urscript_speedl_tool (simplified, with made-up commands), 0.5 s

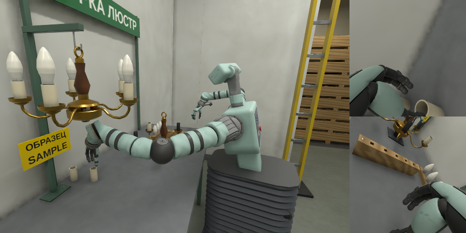R 203 377 1498, 0 100 0, -83 0 -55, 46, tips 13 10 105, 20 68 105, 5 68 106. L -372 408 746, 0 100 0, 74 0 -67, 43, tips 12 -12 105, 20 -67 106, 5 -67 105. Base. Camera 498, 0 24 97, 100 -2 0

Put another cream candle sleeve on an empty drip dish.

right: speedl(in_tool([0.000, 0.000, 0.000, 0.00, 0.00, 0.00]), a=5)
right: rq_move(109)
right: set_thumb([0.000, 0.000, 0.000])
right: set_index([0.000, 0.000, 0.000])
right: set_middle([0.000, 0.000, 0.000])
left: speedl(in_tool([-0.014, 0.010, -0.002, 0.00, 0.00, -0.02]), a=5)
left: rq_move(118)
left: set_thumb([0.000, 0.000, 0.000])
left: set_index([0.000, 0.000, 0.000])
left: set_middle([0.000, 0.000, 0.000])
set_base([0.000, 0.000, 0.000])
